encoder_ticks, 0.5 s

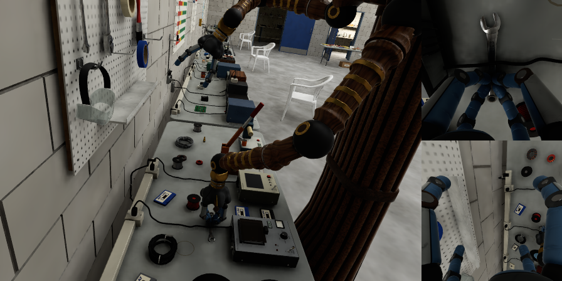R joints 50 96 -105 124 55 -67 -49, 700 -192 1309, 51 1 -86, -58 74 -34, 195, tips 0 -107 179, 107 0 179, 0 107 179, -108 0 179. L joints 44 43 -118 71 46 -57 -82, 542 170 757, 0 0 -100, 71 70 0, 9, tips 0 14 176, 15 -1 176, 1 -14 176, -14 2 176. Torso joints 653. Camera 631 1132 1588, -4 -90 -43, -99 -2 12
2622,3144,854,3457,2673,1282,1496,195,0,-107,179,107,0,179,0,107,179,-108,0,179,2546,2539,701,2852,2568,1405,1117,9,0,14,176,15,-1,176,1,-14,176,-14,2,176,653

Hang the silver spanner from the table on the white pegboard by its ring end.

2623,3145,855,3458,2673,1281,1496,194,0,-107,179,107,0,179,0,107,179,-109,0,179,2562,2538,704,2864,2587,1421,1096,0,0,6,171,-1,0,167,0,0,167,0,0,167,653
